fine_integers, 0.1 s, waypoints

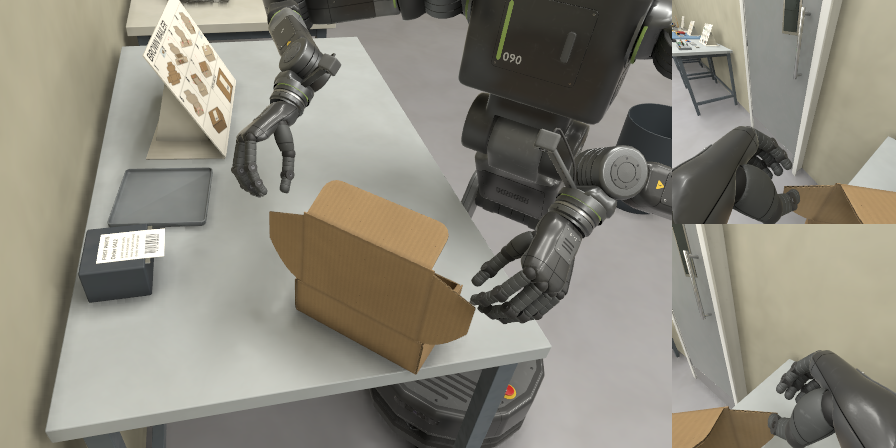R 540 -240 1039, 40 49 -78, 89 -42 19, 26, tips 15 27 124, 21 67 125, 4 67 126, -13 68 122, -27 70 109. L 540 118 1030, 31 -57 -76, -90 -43 -4, 25, tips 15 -27 124, 21 -67 125, 4 -67 125, -13 -68 122, -28 -70 109. Base. Camera 1062 210 1551, -64 -40 -65, -56 83 4
53977,-23973,103898,-23070,-15743,-9511,2577,1497,2653,12447,2091,6719,12518,447,6740,12566,-1270,6799,12169,-2748,6967,10896,53967,11801,102979,22406,-14454,8621,2509,1481,-2697,12432,2108,-6674,12526,390,-6737,12542,-1253,-6769,12157,-2766,-7027,10907,0,0,0

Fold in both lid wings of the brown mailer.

56399,-24213,103558,-22655,-13475,-8685,2654,1483,2668,12452,2089,6724,12586,446,6729,12569,-1270,6746,12116,-2744,6951,10895,55295,11803,103534,22998,-13160,8774,2574,1465,-2623,12448,2106,-6709,12533,392,-6734,12549,-1255,-6763,12160,-2766,-7010,10905,-19,2,2
